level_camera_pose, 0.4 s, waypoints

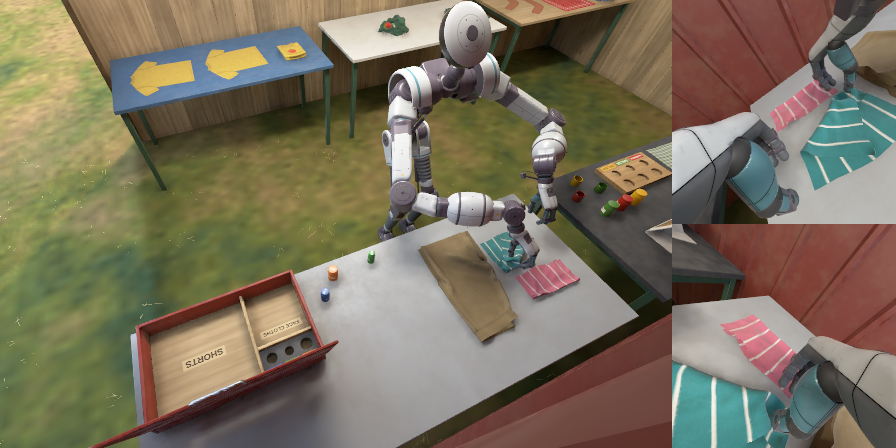R 807 1303 838, -1 100 -1, 62 0 -78, 38, tips 21 29 153, 30 87 155, 6 87 155. L 950 1270 1056, 0 100 1, -35 -1 94, 48, tips 21 -24 153, 30 -92 155, 6 -92 154. Base. Camera 1369, 0 78 62, 100 0 0
R702826459499600499562500422038t500500500i500500500m500500500 L737817514500600501465499594048t500500500i500500500m500500500 B500500500

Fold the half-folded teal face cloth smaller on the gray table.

R697817466499600500561500420040t500498500i500501500m500502500 L735821509500600501462499593046m500501500
